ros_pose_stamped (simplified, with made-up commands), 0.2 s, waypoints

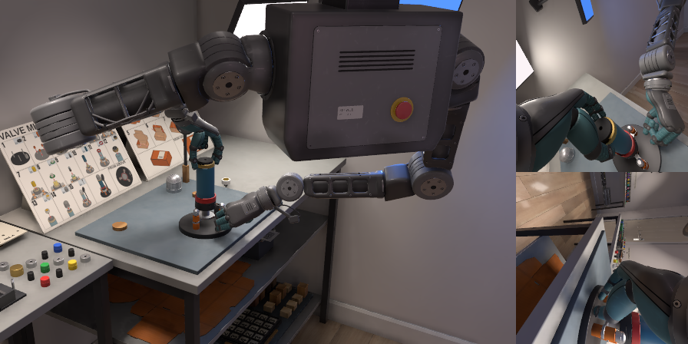R 358 168 37, 67 40 -62, -50 87 2, 5, tips 14 32 124, 16 61 125, 6 44 74, -10 40 66. L 417 203 206, 0 2 -100, -50 87 2, 54, tips 15 -12 124, 24 -81 125, 6 -81 125, -10 -40 66. Base. Camera -975 498 738, 89 -28 -37, -29 -96 3
right_pose: {position: {x: 0.3580, y: 0.1683, z: 0.0371}, orientation: {x: -0.229, y: 0.871, z: 0.120, w: 0.418}}
right_gripper: {position: 0.0051}
right_thumb: {thumb_x: 0.0143, thumb_y: 0.0322, thumb_z: 0.1239}
right_index: {index_x: 0.0155, index_y: 0.0606, index_z: 0.1252}
right_middle: {middle_x: 0.0065, middle_y: 0.0441, middle_z: 0.0742}
right_ring: {ring_x: -0.0101, ring_y: 0.0401, ring_z: 0.0664}
left_pose: {position: {x: 0.4174, y: 0.2029, z: 0.2065}, orientation: {x: -0.256, y: 0.967, z: 0.009, w: 0.001}}
left_gripper: {position: 0.0538}
left_thumb: {thumb_x: 0.0149, thumb_y: -0.0123, thumb_z: 0.1244}
left_index: {index_x: 0.0241, index_y: -0.0808, index_z: 0.1251}
left_middle: {middle_x: 0.0058, middle_y: -0.0815, middle_z: 0.1251}
left_ring: {ring_x: -0.0098, ring_y: -0.0399, ring_z: 0.0656}
base: {forward: 0.0000, left: 0.0000, turn_left: 0.000}

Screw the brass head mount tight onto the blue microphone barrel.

right_pose: {position: {x: 0.3550, y: 0.1634, z: 0.0236}, orientation: {x: -0.234, y: 0.875, z: 0.111, w: 0.408}}
right_gripper: {position: 0.0050}
right_thumb: {thumb_x: 0.0203, thumb_y: 0.0312, thumb_z: 0.1249}
right_index: {index_x: 0.0173, index_y: 0.0597, index_z: 0.1252}
right_middle: {middle_x: 0.0064, middle_y: 0.0439, middle_z: 0.0735}
right_ring: {ring_x: -0.0101, ring_y: 0.0401, ring_z: 0.0665}
left_pose: {position: {x: 0.4159, y: 0.2012, z: 0.2075}, orientation: {x: -0.352, y: 0.936, z: 0.004, w: 0.001}}
left_thumb: {thumb_x: 0.0150, thumb_y: -0.0118, thumb_z: 0.1244}
left_index: {index_x: 0.0241, index_y: -0.0813, index_z: 0.1251}
left_middle: {middle_x: 0.0058, middle_y: -0.0816, middle_z: 0.1252}
left_ring: {ring_x: -0.0098, ring_y: -0.0401, ring_z: 0.0654}
